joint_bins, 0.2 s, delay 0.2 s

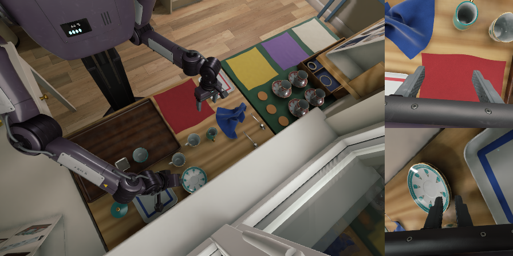R joints 44 10 -56 48 -48 -19 118, 588 19 55, 22 48 -85, -36 -77 -53, 19. L joints -20 -10 15 124 14 -90 -32, 366 307 139, 21 0 -98, 1 -100 0, 77. Torso joints 856. Base. Camera 621 -41 886, -24 28 -93, 54 83 12

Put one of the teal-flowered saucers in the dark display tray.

130 120 126 113 132 133 122 44 128 128 128 128 128 128 128 179 128 128 128 128
